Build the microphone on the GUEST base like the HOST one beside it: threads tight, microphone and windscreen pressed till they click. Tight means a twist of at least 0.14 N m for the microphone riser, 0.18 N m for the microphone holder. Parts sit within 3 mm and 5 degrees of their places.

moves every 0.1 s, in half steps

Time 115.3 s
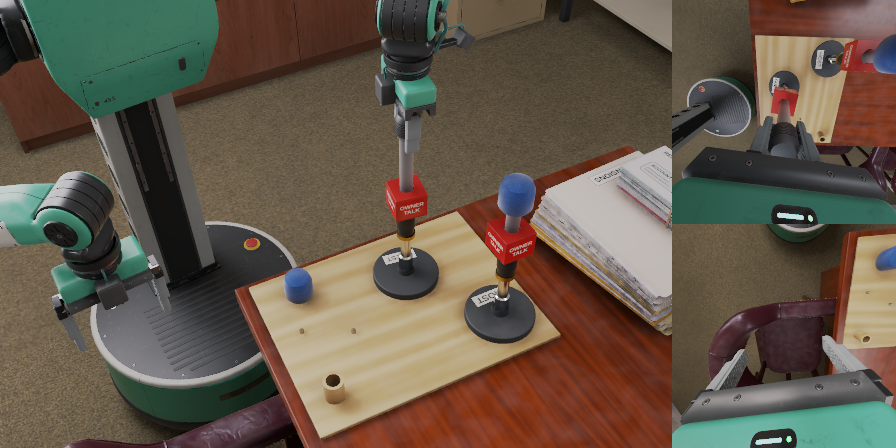C544 R415700406500600500587500550110e326663429 L516680475500600500526500403033e538628566

L498502501
L498512501
L500524503
L498532504
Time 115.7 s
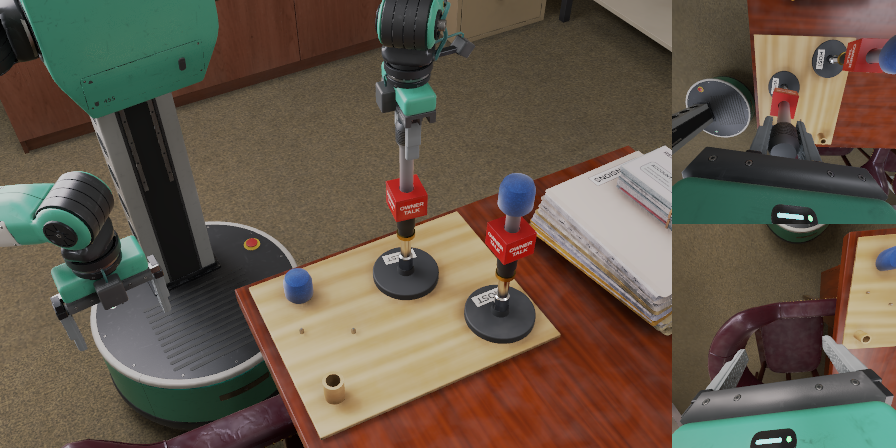C544 R415700406500600500587500550110e326663429 L516684475500600500526500403033e538630566

L498530504e501510494
L498528501e500506493
L498530501
L498540501
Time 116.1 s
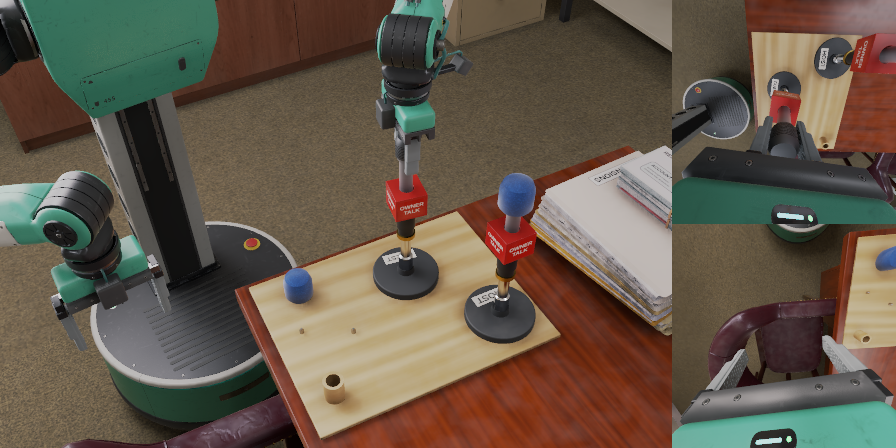C544 R415700406500600500587500550110e326663429 L516692475500600500526500403033e539632566

L500538503
L500532503
L498524501499500498500
L498520501
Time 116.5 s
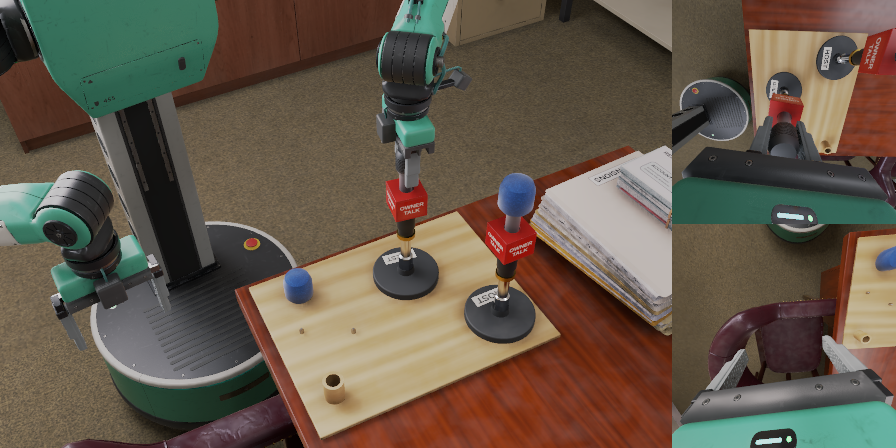C544 R415700407500600500587500550110e326663429 L516697475500600500526500403033e539635565

L498528501
L501534502
L501534502
hold
hold
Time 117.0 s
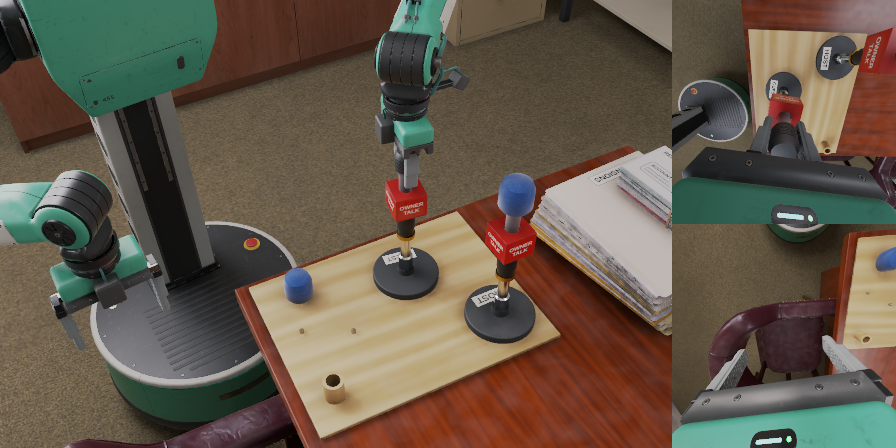C544 R414700407500600500587500550110e326663429 L516697475500600499526499403033e539636565

hold
L501522502
L501510502
L500500503e499496498
L498492504e498490497
